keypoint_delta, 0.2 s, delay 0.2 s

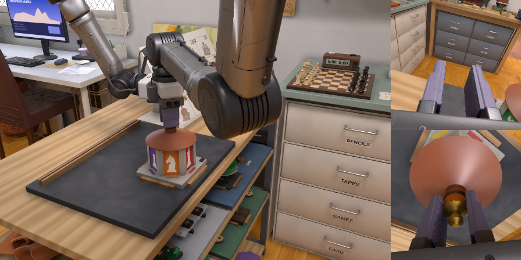R -70 348 790, 0 100 0, 30 0 -95, 26. L -57 328 966, 96 0 -28, -28 0 -96, 26. Base. Camera 513, -1 43 90, 100 2 0

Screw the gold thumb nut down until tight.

R501501501545500508452500493 L500500500 B500500500
